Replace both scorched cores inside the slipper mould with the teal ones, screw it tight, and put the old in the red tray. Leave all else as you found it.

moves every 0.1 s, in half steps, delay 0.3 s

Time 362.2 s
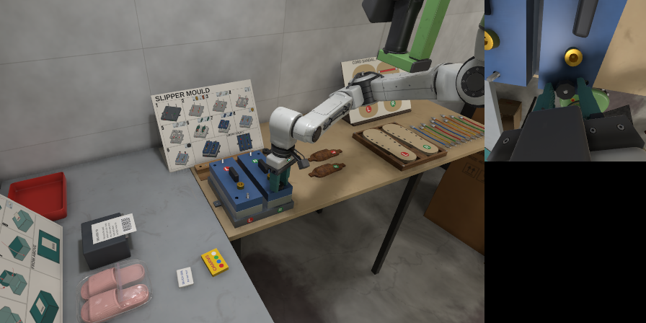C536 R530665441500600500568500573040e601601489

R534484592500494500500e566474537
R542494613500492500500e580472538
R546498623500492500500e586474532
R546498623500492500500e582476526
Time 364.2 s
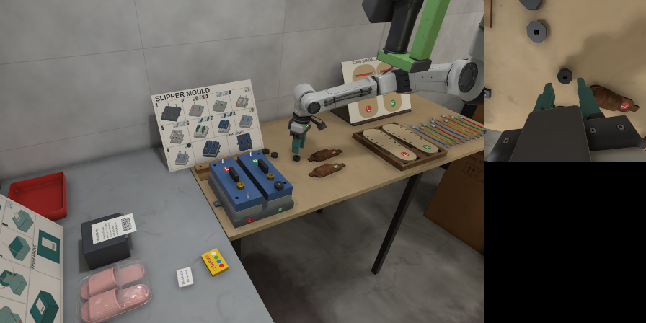C536 R558676512500600500554500584040e639595499

R500540500
R500536500
R500528500
R499516497
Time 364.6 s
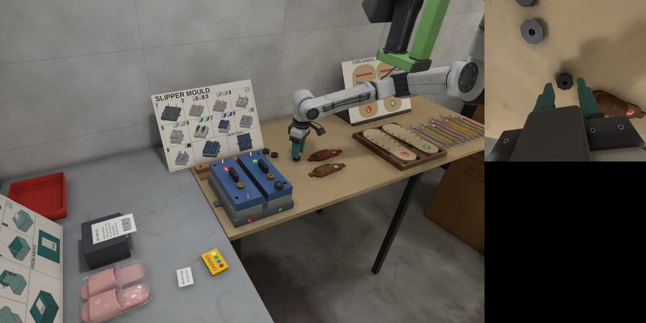C536 R558683512500600500554500584040e639598498

R500506500e497496501
hold
R500498500500500500480
hold
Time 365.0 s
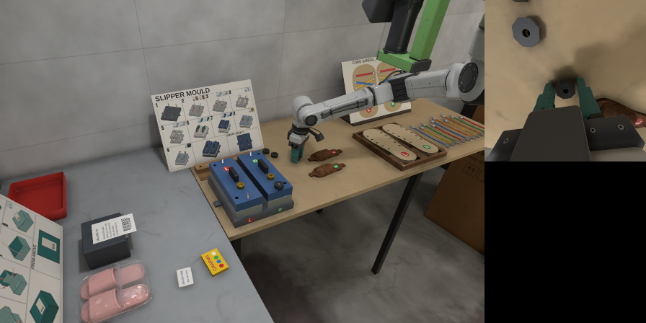C536 R558689512500600500554500584040e637602496

hold
hold
hold
hold
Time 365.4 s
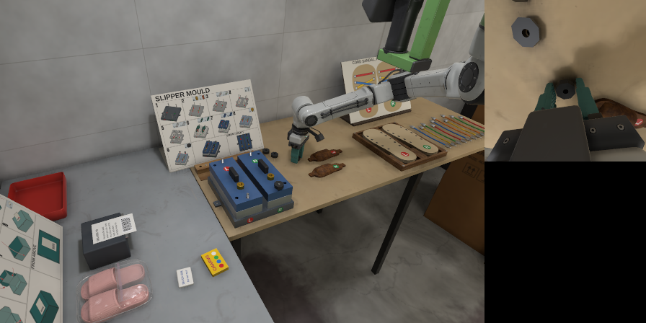C536 R558689512500600500554500584032e637601497

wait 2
R500472500500480500500
R498444496500456500500
R492418486500426500500
R482408471498402499500e494422526
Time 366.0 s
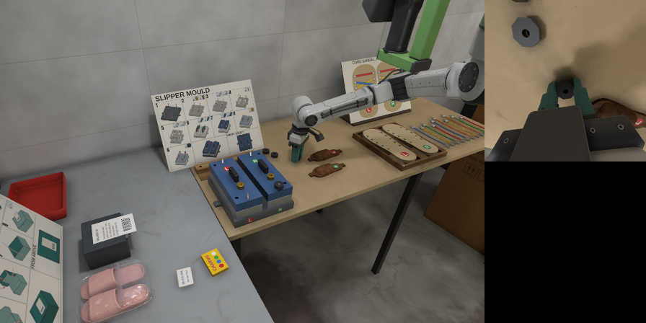C536 R558688512500600500552500585029e637601497

R472410453498388499500e477418523
R462422435498384499500e463432515
R454438424500384500500e455444508
R449452417500384500500e442454503
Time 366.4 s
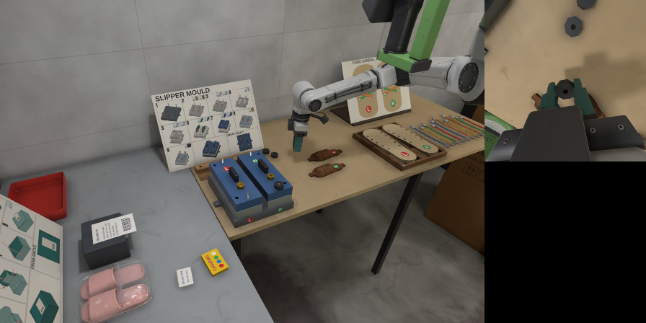C536 R555670508500600500495500600029e638589501

R445464412500384500500e432466497
R443476408500386500500e426474491
R442484405500386500500e420480485
R442490405500384500500e421484481
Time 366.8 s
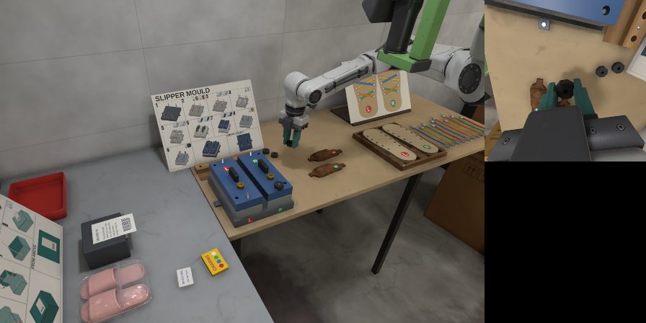C536 R545658492500600500420500560029e628576504

R442496405500384500500e418490474
R442498405500386500500e416492469
R442500405500386500500e416492464
R444502406500384500500e413490458
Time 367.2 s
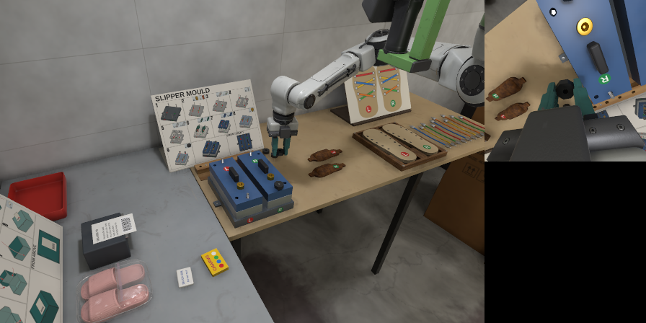C536 R532655471500600501402500478029e611571501

R444502406498384499500e415492452
R442502405498386499500e417500444
R443502408499388502500e424502443
R446508415499394502500e429504439
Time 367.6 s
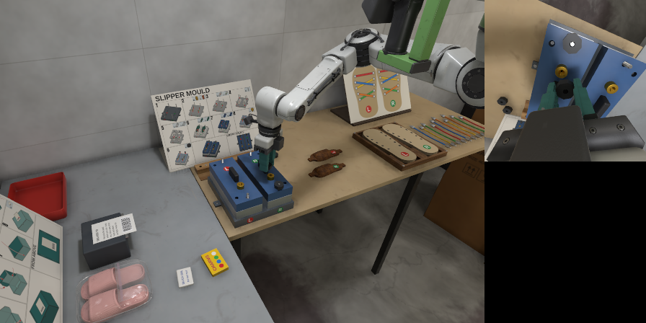C536 R519656451500600501453501412029e592569493

R462516435500418500500e446512450
R476514458499446502500e467510466
R491516480499472502500e486510485
hold
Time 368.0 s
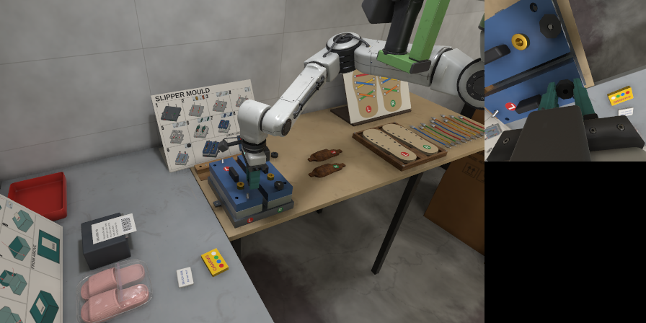C536 R507657432500600500530500405029e575570481

hold
R502498501500500500500
R500498500
R498500499
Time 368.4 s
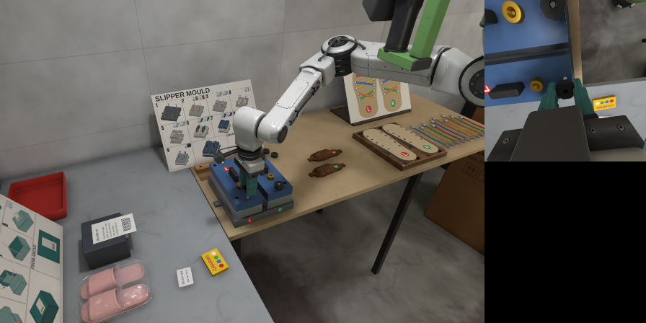C536 R505659429500600500547500412029e571571476

R498504499
R500508500
R500510500
R500512500
R500510500
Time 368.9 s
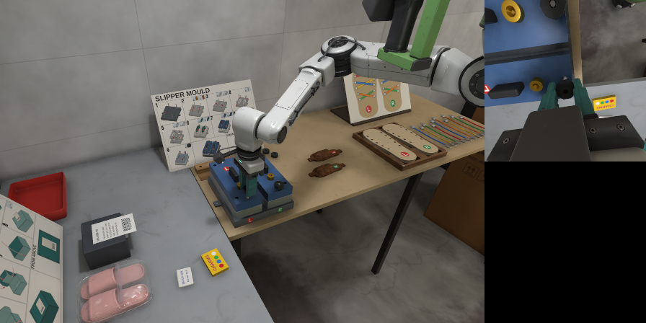C536 R505659429500600500547500412029e570571476

R502510501
R502510501
R500512500
hold
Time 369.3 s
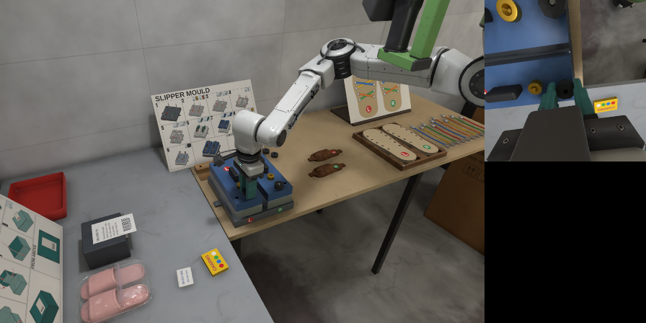C536 R505662429500600500547500412029e570573476

R500500500
hold
hold
hold
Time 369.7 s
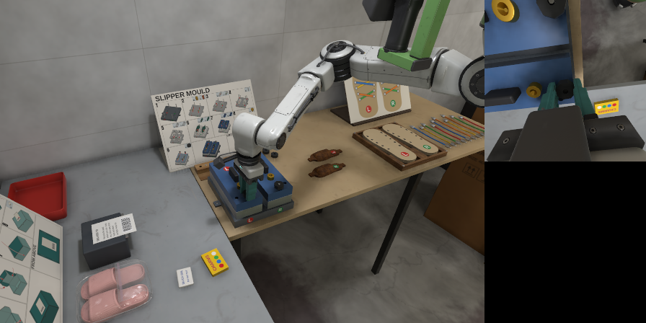C536 R505664429500600500547500412029e570574475

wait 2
R500500500500508500500
R500500500500550500500
R500502500500594500500e503518499
R500502500500614500500
R500502500500620500500e503520499
R500502500500620500500
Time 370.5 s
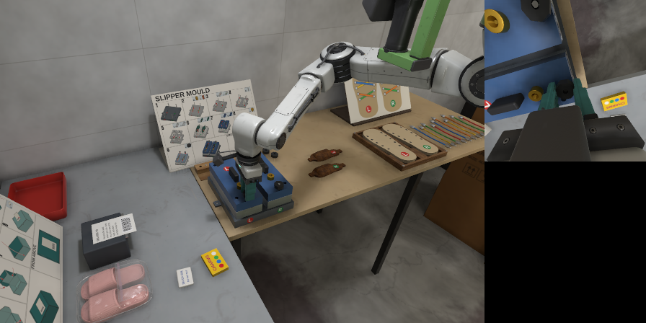C536 R505664429500600500524500403029e571575476

R501502498500620500500e504522500
R501502498500620500500
R501502498500620500500e505524499
R501502498500620500500
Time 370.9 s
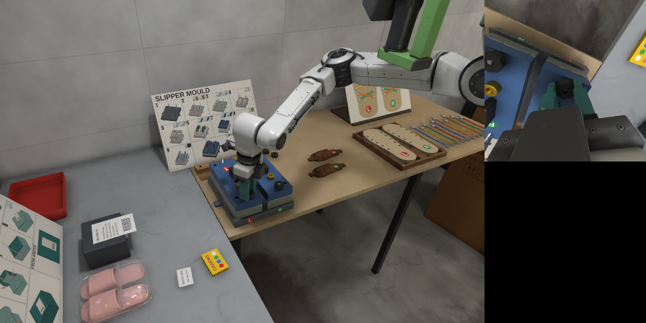C536 R505664429500600500440500420029e572579476

R501502498500620500500e507526497
R499502497500620500500
R499502497500620500500e508530495
R499502497500620500500
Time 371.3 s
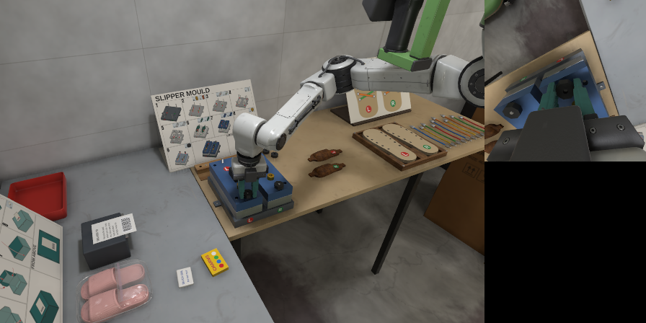C536 R505664429500600500400500496029e574585476

R498502499500620500500e509532493
R498502499500620500500
R498502499499620502500e509530493
R498502499499620502500
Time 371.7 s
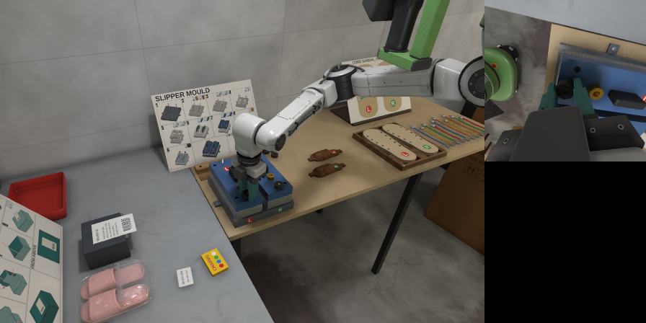C536 R505664429500600500434500575029e576591475

R498502499500620500500
R498502499499620502500e511540486
R498502499499620502500
R498502499500620500500e510538483
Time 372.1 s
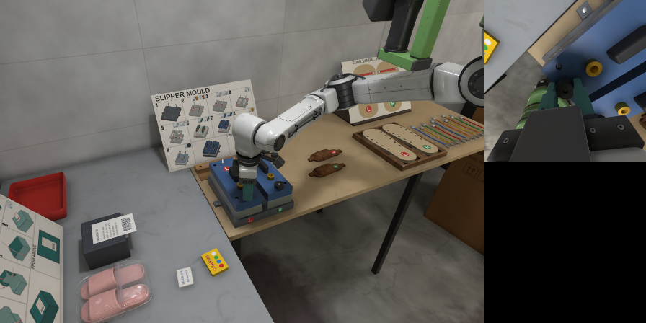C536 R505664429500600500517500598029e578598474

R498502499500620500500
R498502499502620501500e511540478
R500502500502616501510
R500500500500592500509e507530481
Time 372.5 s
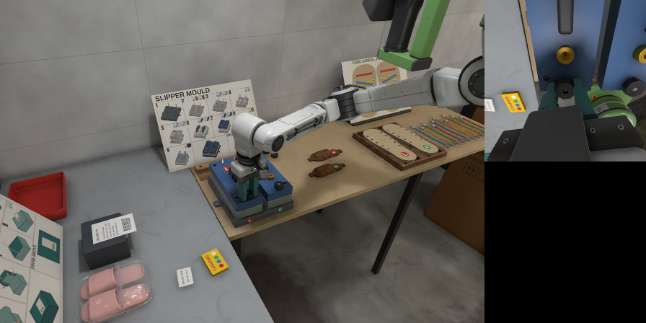C536 R505664429500600500587500549029e580606470

R500500500500564500500
R500500500502534501500
hold
hold
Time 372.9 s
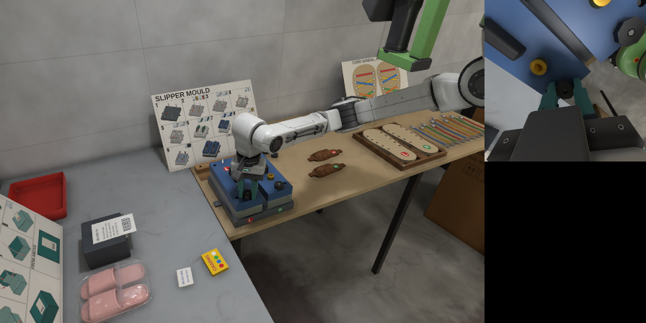C536 R505664429500600500597500476029e582614466

hold
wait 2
R500498500500450500500e496480514
R500498500500400500500
R500498500500382500500e491458527
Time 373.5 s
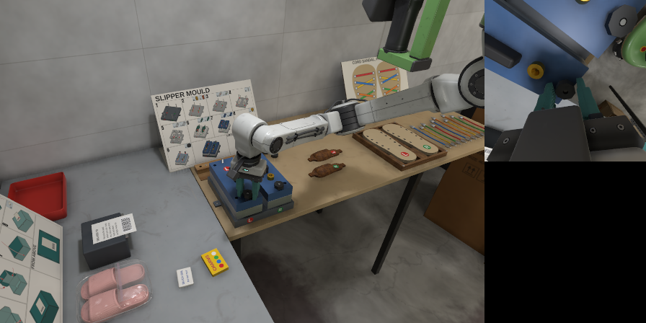C536 R505664429500600500594500467038e582615465

R501500498498380499500
R502498501500380500500e489458522
R502500501500380500500
R500498500500380500500e488460516
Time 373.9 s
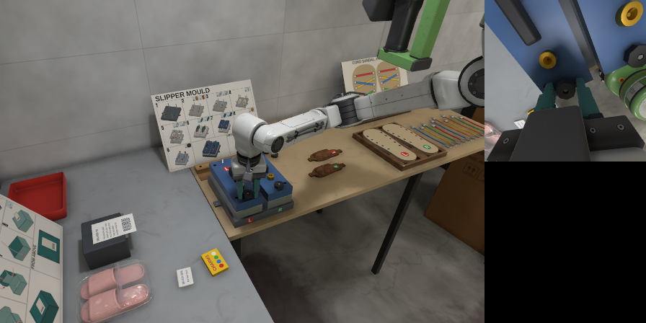C536 R505664429500600500599500513038e581609469

R500500500500380500500
R500498500500380500500e488462512
R500498500500380500500
R500498500500380500500
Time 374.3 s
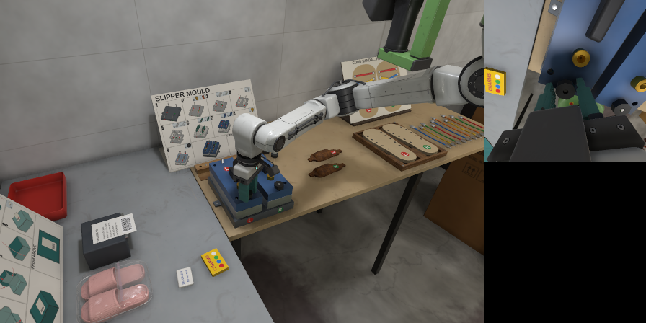C536 R505664429500600500542500591038e579601473

R501500498501380498500e490466506
R500498500500380500500
R500498500500380500500e490466506
R500500500500380500500
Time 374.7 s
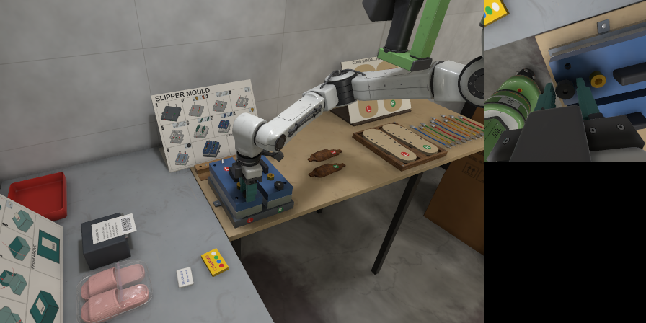C536 R505664429500600500455500589038e577594475

R501498498500380500500e490470501
R500498500500380500500
R500498500500380500500e489474498
R500500500500380500500
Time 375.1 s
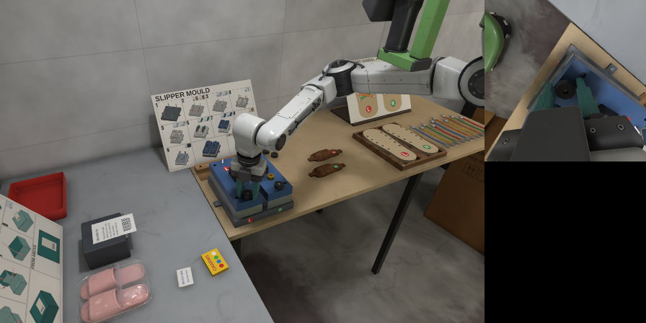C536 R505664429500600500402500521038e574587476

R502498501500380500500e493474500
R502500501500380500500
R500498500500380500500e490478497
R501500498500380500500
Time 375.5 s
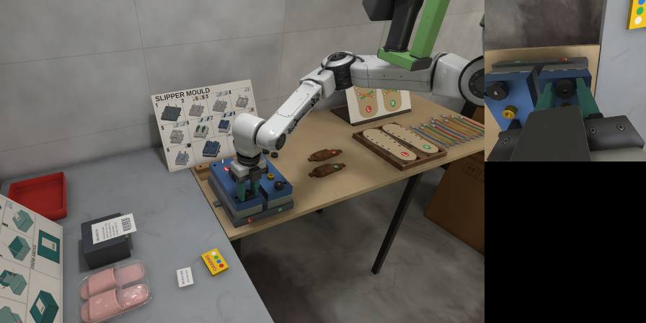C536 R505664429500600500423500437038e573581476

R500498500500386500482e494478499
R500500500500410500500
R498498499500438500500
R502500501500468500500
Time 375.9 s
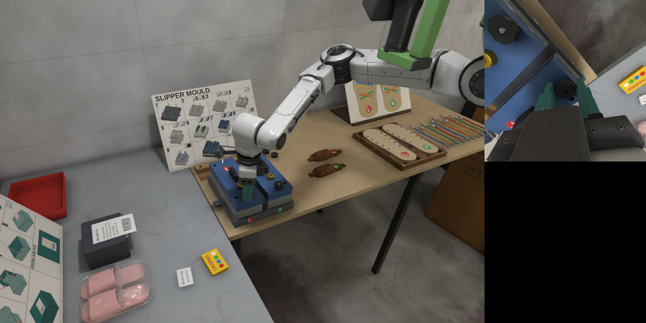C536 R505664429500600500501500400038e571577476

hold
R500498500500498500500
hold
hold
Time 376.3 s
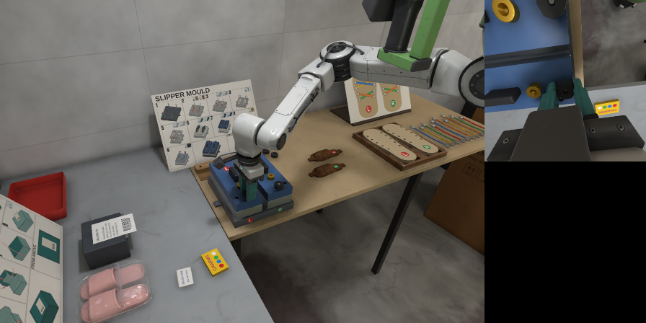C536 R505664429500600500548500412029e570575475

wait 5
R500498500500550500500e502502501
R500498500500600500500
R500498500500618500500e509514505
R500498500499620502500
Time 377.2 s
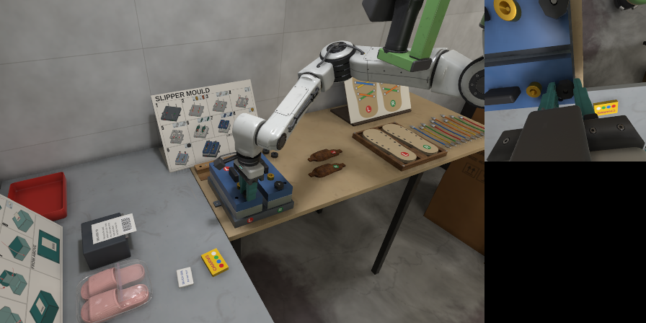C536 R505664429500600500545500411029e570575475

R500498500500620500500e506520501
R500498500500620500500
R500498500500620500500e510518503
R500498500500620500500
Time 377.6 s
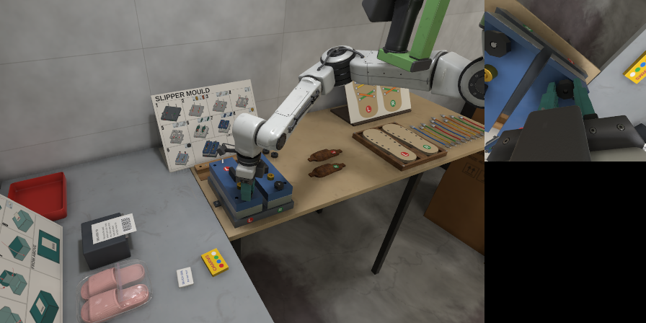C536 R505664429500600500461500408029e572578476

R500498500500620500500
R500498500500622500500e509524501
R500498500500620500500
R500498500500620500500e508524498
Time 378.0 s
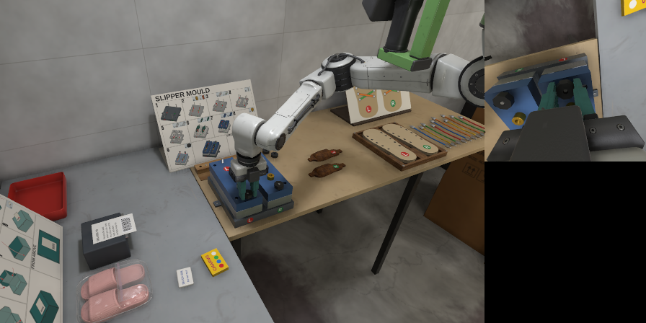C536 R505664429500600500404500473029e573583476

R500498500500620500500
R500498500502620501500e509528496
R500498500500620500500
R500498500500620500500e509530493
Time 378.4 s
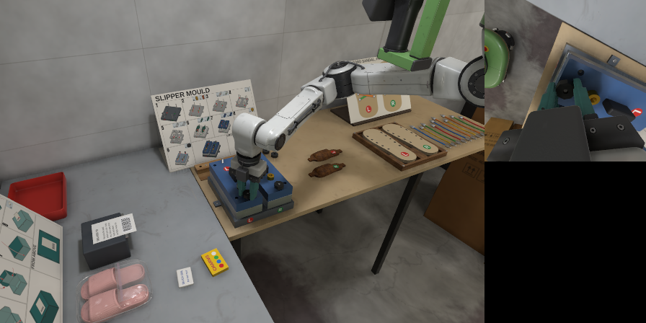C536 R505664429500600500419500559029e575589476

R500498500500620500500
R500498500500620500500e509536489
R500498500500620500500
R500498500500620500500e508534486
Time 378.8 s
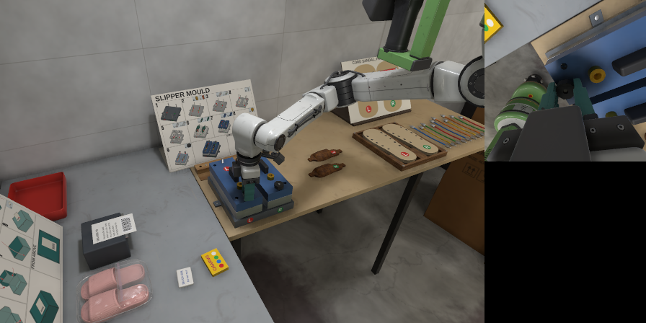C536 R505664429500600500495500600029e577595475

R500498500500620500500
R500498500500620500500e508534482
R500498500500620500500
R500498500500616500510e508536479
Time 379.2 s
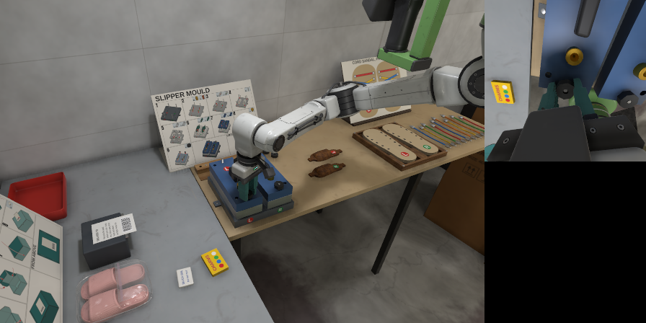C536 R505664429500600500567500575029e579603472

R500498500500592500509
R500498500500562500500
R500498500500532500500
hold
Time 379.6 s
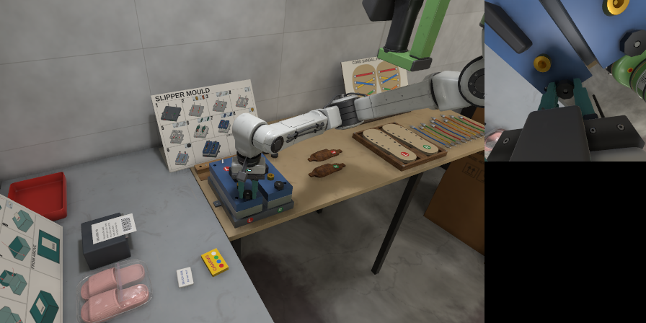C536 R505664429500600500599500487029e581612467

hold
R503500499500500500500
hold
hold
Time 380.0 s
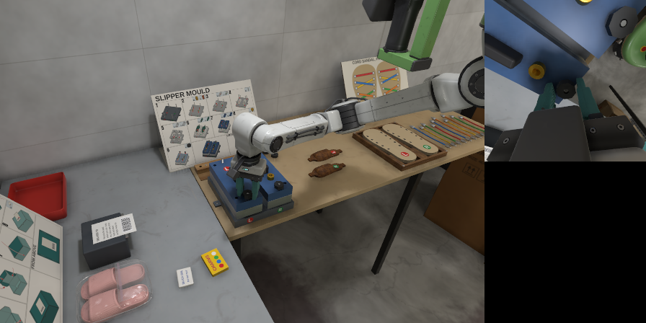C536 R505664429500600500594500467038e582615465

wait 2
R498500499500450500500e492478514
R498500499500400500500
R500498500500382500500e490458524
R501498498500382500500
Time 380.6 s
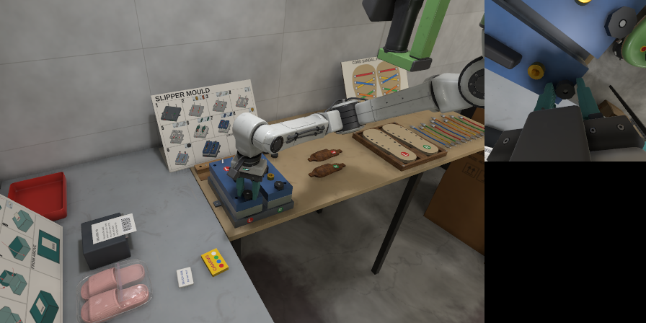C536 R505664429500600500594500467038e582615466

R500498500500382500500e488458521
R500500500500380500500
R502498501500380500500e488458516
R500498500500380500500
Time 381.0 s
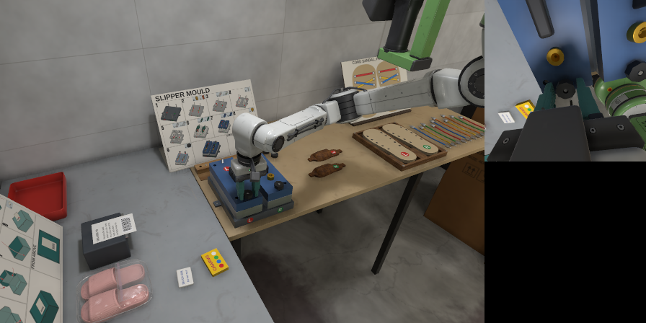C536 R505664429500600500590500545038e580607470

R500498500500380500500
R501500498501382498500e489466507
R500498500500382500500
R500498500500380500500e489464507
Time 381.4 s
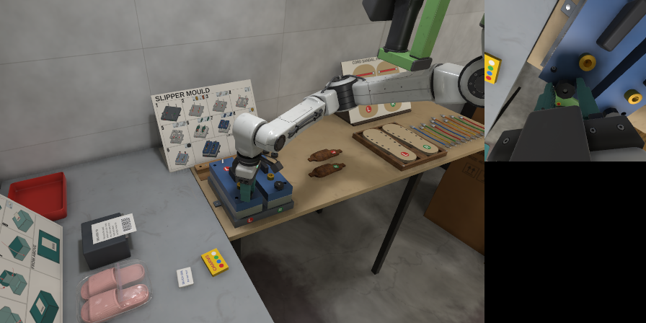C536 R505664429499600500521500598038e578598474

R500498500500380500500
R500498500500380500500
R500498500500380500500e488472500
R500500500500380500500
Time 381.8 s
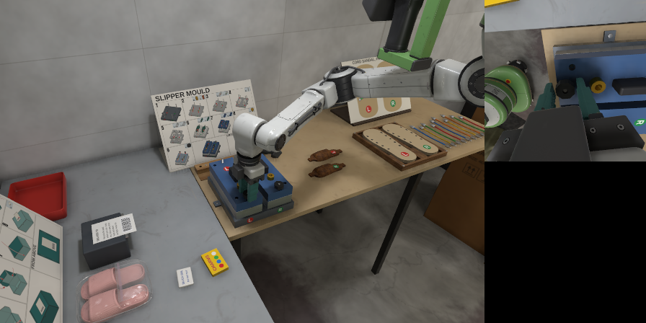C536 R505664429500600500438500578038e576591476

R500500500500382500500e490468501
R501500498500382500500
R500498500500380500500
R502498501500380500500e492480498
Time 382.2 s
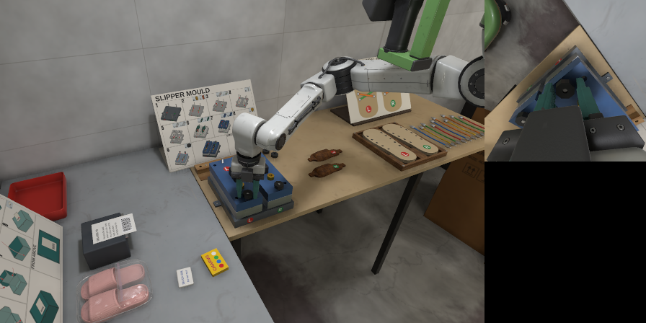C536 R505664429500600500400500500038e574585476

R500498500500380500500
R501498498500380500500e490478497
R500500500500380500500
R500498500500386500482e496476500
